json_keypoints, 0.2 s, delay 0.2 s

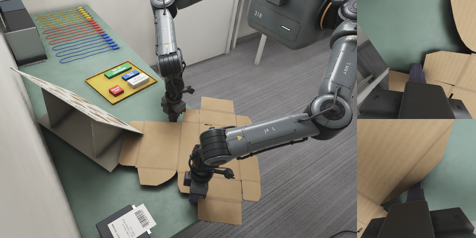R 461 -80 832, -1 -1 -100, 26 -97 1, 0. L 595 261 834, 13 0 -99, -61 -79 -8, 0. Base. Camera 891 580 1622, -41 -59 -70, -84 54 3
{"right": {"points": [462.0, -78.9, 952.1, 458.7, -70.1, 832.1, 463.8, -89.4, 832.2]}, "left": {"points": [579.5, 260.5, 953.0, 588.7, 253.1, 833.1, 601.0, 268.8, 834.8]}, "base": [0.0, 0.0, 0.000]}

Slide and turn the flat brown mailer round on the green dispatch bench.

{"right": {"points": [464.5, -78.0, 951.3, 461.6, -66.7, 831.3, 467.8, -90.9, 831.4]}, "left": {"points": [578.7, 259.9, 951.2, 587.4, 252.2, 831.3, 599.8, 268.2, 832.9]}, "base": [-0.2, 0.0, 0.000]}
